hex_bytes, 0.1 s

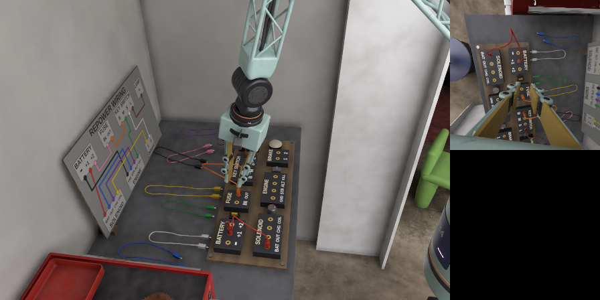R -14 808 911, -16 98 10, -90 -19 39, 29. Base. Camera 1027, -3 61 79, 100 6 0

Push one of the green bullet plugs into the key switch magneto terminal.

7FE95985384A7818F9D5E800800800
